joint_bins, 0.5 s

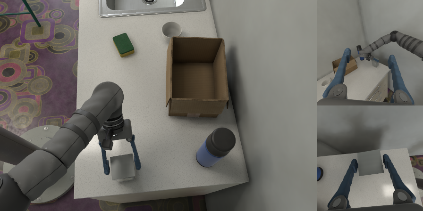R joints 114 44 -129 89 -141 129 100, 528 -466 100, -20 -61 -77, -95 30 0, 84. L joints 85 36 -45 144 -139 66 17, 358 -61 446, 42 -91 -7, -87 -38 -32, 124. Camera 565 -630 941, 18 33 -93, 89 -45 1

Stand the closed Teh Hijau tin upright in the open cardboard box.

131 127 127 128 129 130 126 174 128 128 128 128 128 128 128 255
